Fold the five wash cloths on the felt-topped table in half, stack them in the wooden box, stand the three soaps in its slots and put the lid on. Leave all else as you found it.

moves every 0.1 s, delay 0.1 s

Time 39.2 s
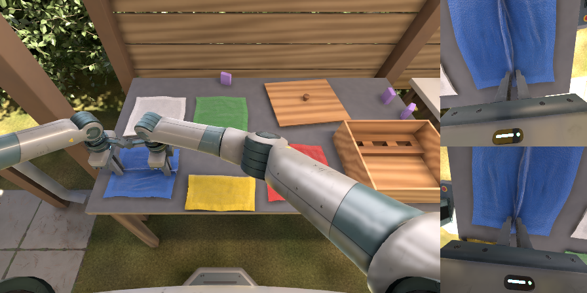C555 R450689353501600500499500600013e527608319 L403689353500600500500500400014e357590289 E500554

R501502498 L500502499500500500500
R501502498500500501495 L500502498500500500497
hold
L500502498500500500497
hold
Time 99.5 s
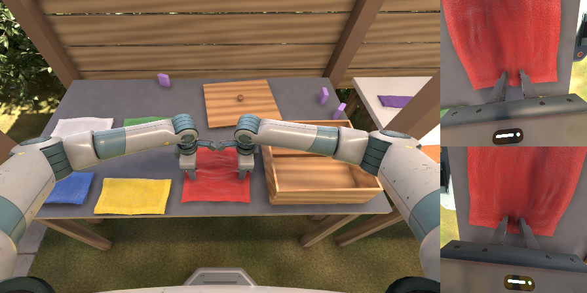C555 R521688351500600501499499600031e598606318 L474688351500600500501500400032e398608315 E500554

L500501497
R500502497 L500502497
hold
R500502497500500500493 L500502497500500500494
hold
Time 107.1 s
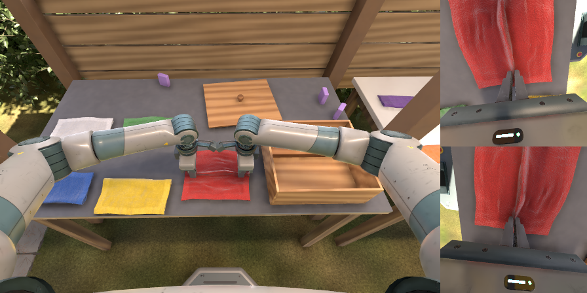C555 R521687349500600500499500600004e598606318 L474686349500600500501500400007e398608314 E500554

R502467498 L501468498
R503465498 L502465497
R503463497 L503462498
R504461497 L504461497
R504459497 L505459496
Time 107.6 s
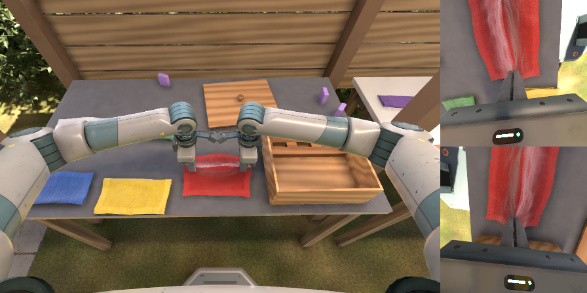C555 R522674348500600501499499600004e601601320 L475674348500600501501501400004e396603317 E500554

R505458496 L505459496
R506458495 L506458495
R508458494499500500500 L507458495
R510459493 L510459493
R513460491 L513459491499501500500
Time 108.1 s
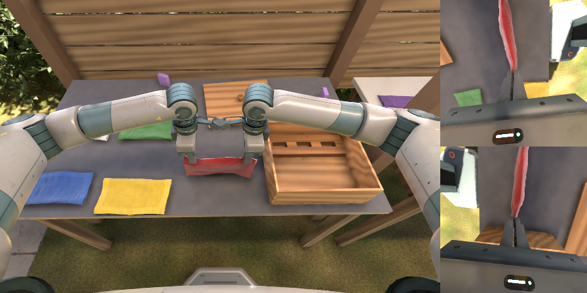C555 R524657347500600500499500600004e605593322 L477657347500600501501501400004e397596321 E500554

R516461489 L516461489e513480515
R519462487 L519462487e513472518
R521464486 L521464485e516471519
R523466485 L522466485e517468519
R523469484499500500500 L523468484e518469518
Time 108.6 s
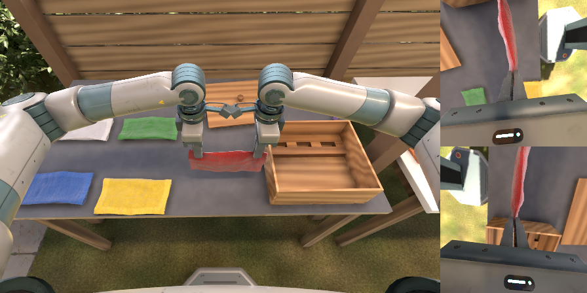C555 R531642343500600500499500600004e611586322 L484642343500600500500500400004e401587327 E500554

R523471485 L523471485e518472516
R522474485 L522474485e520477514
R521476486 L521476485e519477513
R519479486 L519479487e517474512
R517482488 L516482488e515476510
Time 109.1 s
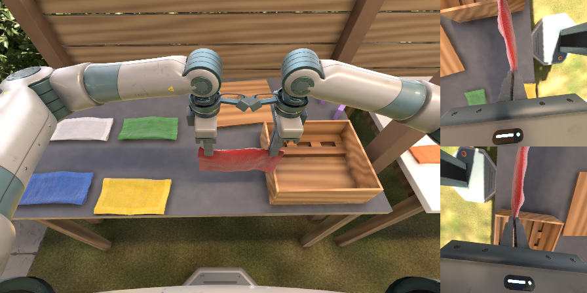C555 R539632337500600500500500600004e620579319 L493631337500600500500500400004e408576334 E500554

R512488491 L511488491
hold
hold
hold
hold
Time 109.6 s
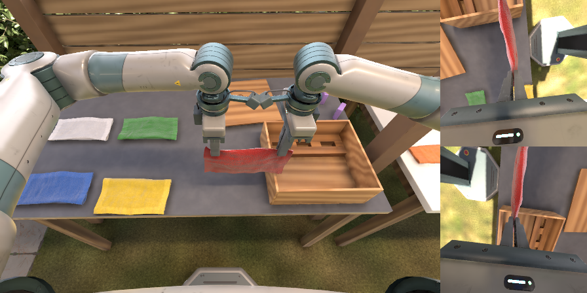C555 R543628335500600499499501600004e624576317 L497628335500600500500500400004e413570336 E500554

R499499499
hold
L499498499
hold
L498499499
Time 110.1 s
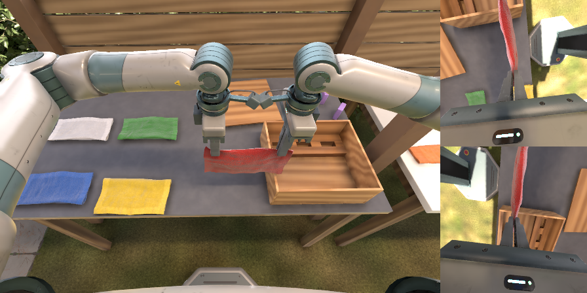C555 R543628335500600499499501600004e624576317 L497628335500600500500500400004e413570336 E500554

hold
hold
hold
hold
hold
B499494500
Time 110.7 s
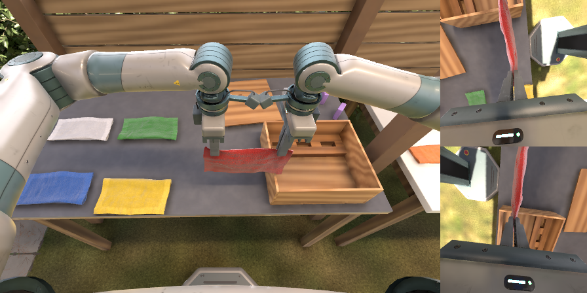C555 R543628335500600499499501600004e624576317 L497628335500600500500500400004e413570336 E500554

B499483500
B498469501
B497458501
B495448501
B495441501
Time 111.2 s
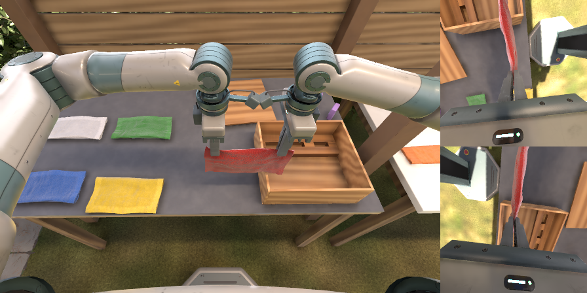C555 R544628335500600499499501600004e626576316 L498628335501600499500499400004e415570336 E500554

B495436502
B495434502
B495435502
B495438502
B495443501
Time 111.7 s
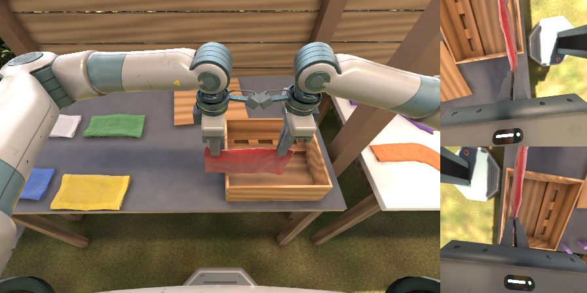C555 R543628335500600499499501600004e624576317 L497628335500600500500500400004e412570336 E500554

B496450501
B497459501
B498471501
B498484500
hold
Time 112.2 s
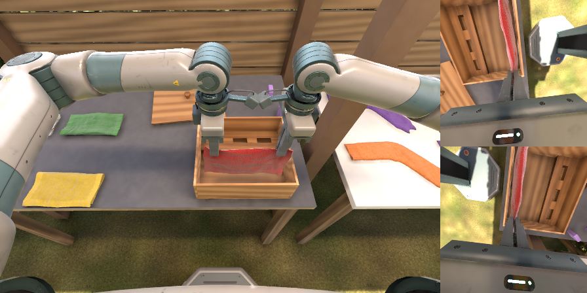C555 R542628335499600499499501600004e622576317 L496628335499600500500500400004e410570336 E500554

hold
hold
L501499499
hold
hold
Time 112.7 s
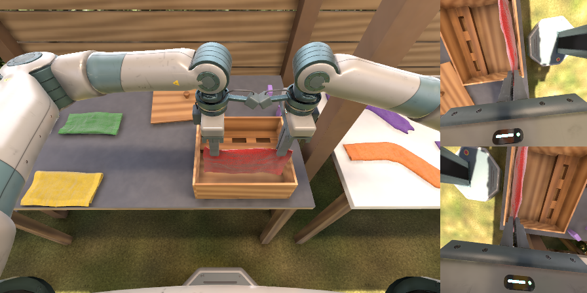C555 R544628335500600499499501600004e625576317 L497628335500600499500499400004e413570336 E500554

hold
hold
hold
hold
hold
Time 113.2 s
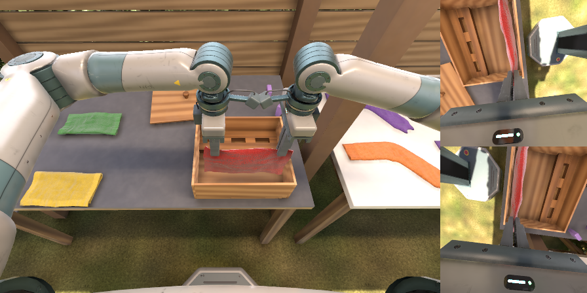C555 R543628335500600499499501600004e624576316 L497628335500600500500500400004e413570336 E500554

hold
hold
hold
hold
hold
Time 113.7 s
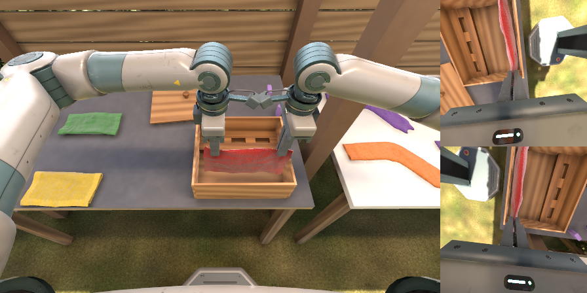C555 R543628335500600499499501600004e624576316 L497628335500600500500500400004e413570336 E500554

R499507499 L499508498
R499516498 L499517498
R498528498 L498528498
R498535498 L498535498
R498540498501500500500 L498540498
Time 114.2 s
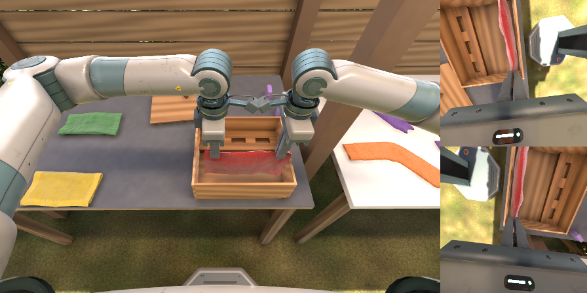C555 R543632335500600499499501600004e624579316 L497632335500600499500499400004e412572336 E500554

R498543497 L498543497
R497543497 L498544497
R498541497 L498542497
R498537498 L498537498
R498531498 L499531499
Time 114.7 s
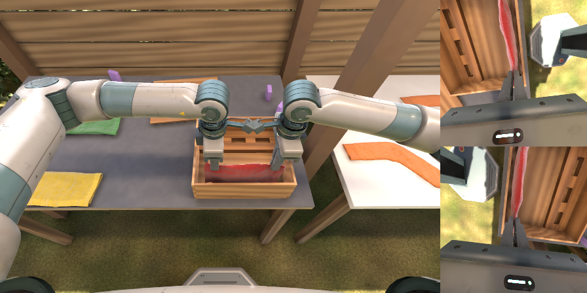C555 R542649334500600499499501600004e624588312 L496649334500600499500499400004e412582333 E500554

R498523501 L499524502
R499517505500500500500 L499518505
R499513510499500500500 L499513509499500500500
R499512513498500500500 L499512512
R499512516498500500500 L500512516498500500500
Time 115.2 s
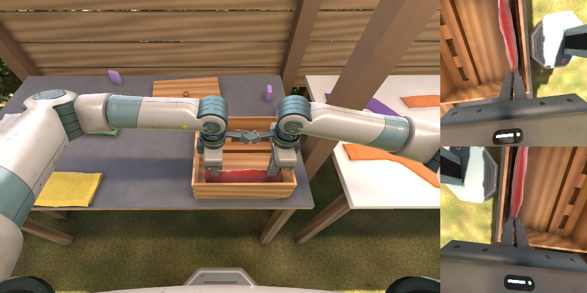C555 R542659336500600499500501600004e623593311 L496659336500600499500499400004e411588331 E500554

R500512519497500500500 L500512519497500499500
R500512521497500500500 L500512522497500499500
R499513523497500500500 L499513523497500499500
R499514524497500500500 L499515524497500500500
R499516524497500500500 L499516524497500500500
